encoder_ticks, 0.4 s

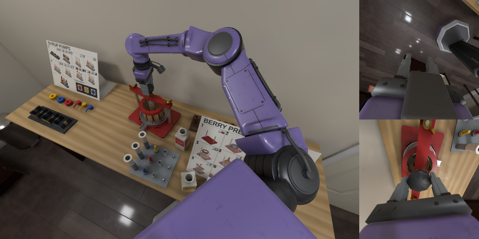R joints 114 21 45 60 -26 -87 7, 639 -216 242, 1 0 -100, -68 73 -1, 56. L joints 123 85 72 113 -36 -128 35, 418 400 325, 0 0 -100, -64 -77 0, 42. Torso joints 799. Base. Head -34 54. Camera 107 -40 726, 48 -33 -81, -56 -83 0
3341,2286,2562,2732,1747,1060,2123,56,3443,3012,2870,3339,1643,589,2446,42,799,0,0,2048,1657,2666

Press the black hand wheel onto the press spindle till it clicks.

3322,2280,2559,2719,1746,1068,2115,46,3442,3004,2870,3331,1644,591,2444,42,798,0,0,2048,1658,2666
